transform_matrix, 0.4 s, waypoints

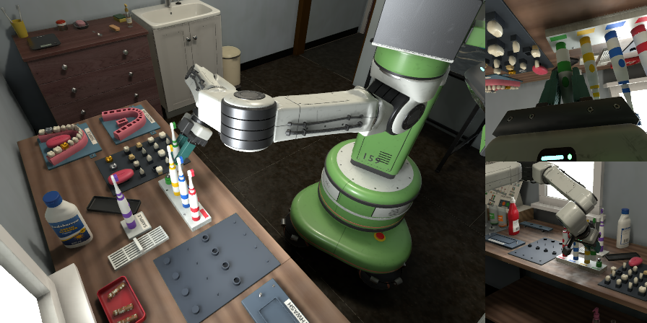R 576 -480 108, 66 -25 -71, 36 93 1, 24. Camera 1027 38 711, -61 -39 -68, -55 84 1
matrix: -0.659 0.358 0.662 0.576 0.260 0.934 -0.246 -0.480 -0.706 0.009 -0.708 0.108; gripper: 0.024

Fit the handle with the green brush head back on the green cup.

matrix: -0.658 0.362 0.660 0.609 0.259 0.932 -0.253 -0.498 -0.707 0.005 -0.707 0.107; gripper: 0.000
